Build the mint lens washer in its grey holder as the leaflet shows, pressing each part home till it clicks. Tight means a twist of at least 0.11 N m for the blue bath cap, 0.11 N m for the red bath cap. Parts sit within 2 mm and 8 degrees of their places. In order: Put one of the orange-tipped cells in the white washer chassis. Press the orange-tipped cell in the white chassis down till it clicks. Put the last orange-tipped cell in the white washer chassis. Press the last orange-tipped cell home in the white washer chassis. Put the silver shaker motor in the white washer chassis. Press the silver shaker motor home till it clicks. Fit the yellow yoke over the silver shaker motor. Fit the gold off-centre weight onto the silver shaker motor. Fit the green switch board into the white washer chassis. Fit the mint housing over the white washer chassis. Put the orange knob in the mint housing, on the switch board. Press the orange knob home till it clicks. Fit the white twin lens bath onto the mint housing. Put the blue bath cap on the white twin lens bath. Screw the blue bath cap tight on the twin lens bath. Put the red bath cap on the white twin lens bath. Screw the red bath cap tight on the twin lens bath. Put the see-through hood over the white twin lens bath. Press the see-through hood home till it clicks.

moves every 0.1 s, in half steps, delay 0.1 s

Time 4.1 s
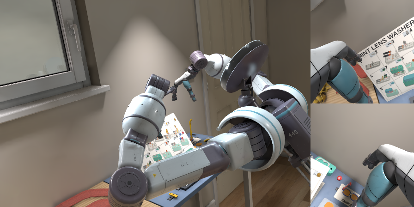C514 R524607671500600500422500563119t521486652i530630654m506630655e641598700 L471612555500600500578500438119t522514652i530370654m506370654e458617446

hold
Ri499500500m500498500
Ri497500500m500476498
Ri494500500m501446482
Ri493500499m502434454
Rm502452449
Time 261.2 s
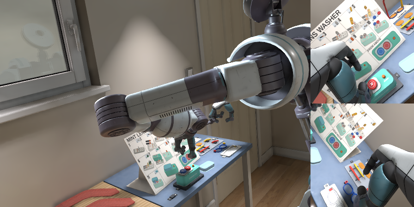C514 R574644644500600500403500524021t524529633i525586635m509554592e705624621 L511654572496600500558503419020t524470633i525413636m509446593e455564469

Lt500529520i505466518m498461554
Lt500536513i505469510m500432551
Lt498528503i507480501m500442528
Lt497514498i505491499m503461506
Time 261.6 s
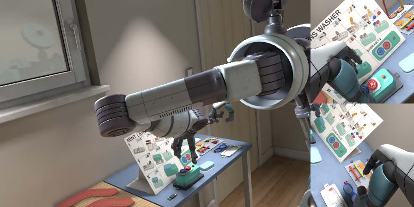C514 R574644644500600500403500524021t524529633i525586635m509554592e705624621 L511655572496600500558503419099t524505654i529376655m507396653e455564469

Lt498505498m502484500
hold
Lt499498501i500502501m501504500
L503494502t499494502i500505501m500509500
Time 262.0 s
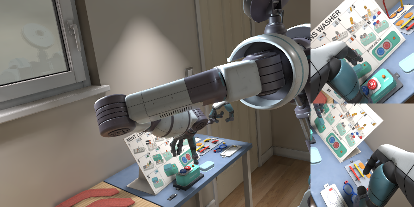C514 R574644644500600500403500524021t524529633i525586635m509554592e705624621 L511655572496600500558503419119t522513652i533371654m509371655e455564469

L507490505t500490501i500508500m500511499
L512494511t500489501i500509500m500511500
L518504515500498500500t500489500i500509500m500511500
L524512522t500490500i500510500m500511501
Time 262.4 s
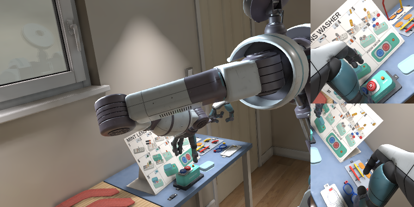C514 R574644644500600500403500524021t524529633i525586635m509554592e705624621 L512653574496600500558503419098t522501654i533382655m509385654e455564470

L528518527501496498500t500490500i500511500m500511500e503520551
L534524531t500490500i500510500m500505500
L539530535500496497500t500492500i501504500m500505500
L542532537t500498500i501504500m500503500
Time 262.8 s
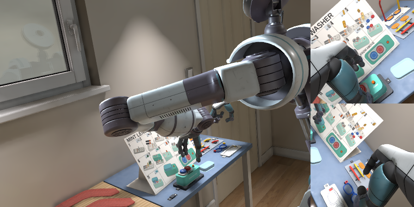C514 R574644644500600500403500524021t524529633i525586635m509554592e705624621 L519658579497600501560502420074t522489654i533395655m509396655e455568480

L543532540501496498500t500498500i500504500e518538569
L544534538501496498500t500500499i500501500e520536568
L542532537501496498500t500491499i499503499m500505499e523536565
L539530532500496500500t500499500i500501500m500501500e522536555
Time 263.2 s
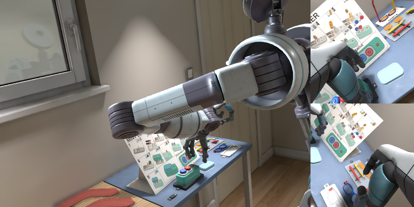C514 R574644645500600500403500524021t524529633i525586635m509554592e705624621 L527664587499600500562501422068t522486653i534398655m509399655e459576494

L532528530500496500500t500495500i500503500m500502500e521534547
L527524524501498498500t500503500i501500500m500498500e518528537
L521524519i500499500m500498500e515524528
L514522512i500499500e510518517
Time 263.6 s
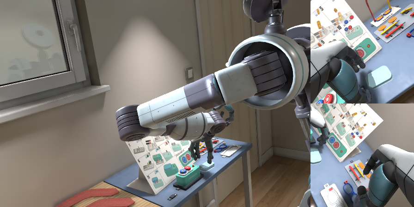C514 R574644644500600500403500524021t524529633i525586635m509554592e705624621 L534670593499600500564501423063t522483653i534400655m509400654e463583505

L507516507e509512509
L504512501e505508503
hold
L500500500
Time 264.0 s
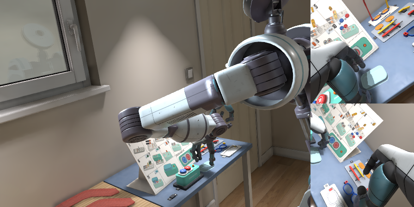C514 R574644644500600500403500524021t524529633i525586635m509554592e705624621 L536673594499600501564501423066t522485653i534399655m509399654e465586507

L499498502500498500500
hold
hold
L504504508
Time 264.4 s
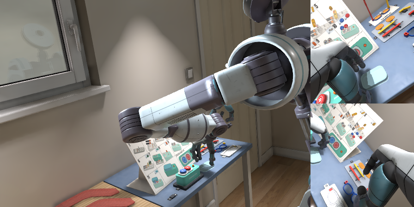C514 R574644644500600500403500524021t524529633i525586635m509554592e705624621 L535673595499600501565501424066t522485653i534399655m509399654e465586507

L510510517502502501500
L515520523
L515528523e516516526
L511532515
